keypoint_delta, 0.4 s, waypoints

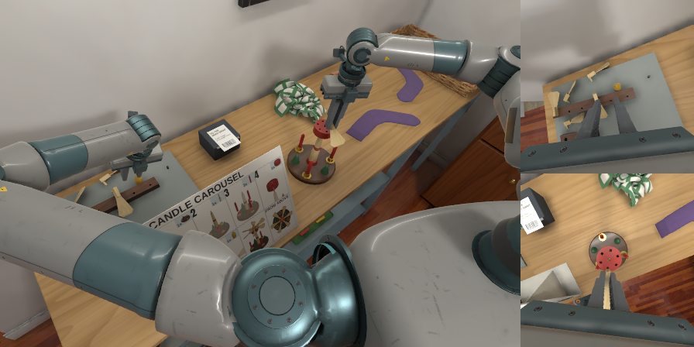R 280 630 672, 0 100 0, 99 0 14, 11. L -329 748 524, -37 91 19, 83 23 51, 30. Base. Camera 885, 7 80 59, 100 -9 0

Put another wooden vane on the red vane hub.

R501503500510501501488501498 L477552493459493485474483471 B500500500
